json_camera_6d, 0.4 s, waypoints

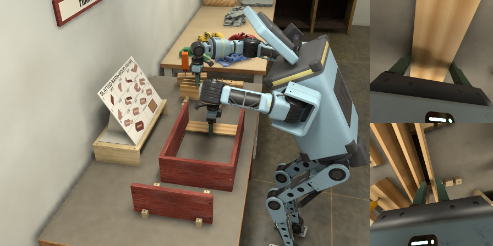R 78 -241 2166, 4 83 55, -24 54 -81, 24. L 148 24 1956, 3 83 56, 22 -55 81, 91. Base. Camera 1117, -3 -84 -55
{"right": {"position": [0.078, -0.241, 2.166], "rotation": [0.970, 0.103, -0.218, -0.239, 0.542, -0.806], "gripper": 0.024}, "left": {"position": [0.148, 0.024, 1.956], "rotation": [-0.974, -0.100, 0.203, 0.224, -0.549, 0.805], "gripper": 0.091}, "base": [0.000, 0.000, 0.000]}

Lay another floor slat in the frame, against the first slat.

{"right": {"position": [0.078, -0.241, 2.166], "rotation": [0.970, 0.103, -0.219, -0.239, 0.542, -0.806], "gripper": 0.024}, "left": {"position": [0.132, 0.066, 1.894], "rotation": [-0.974, -0.100, 0.203, 0.225, -0.542, 0.810], "gripper": 0.077}, "base": [0.000, 0.000, 0.000]}
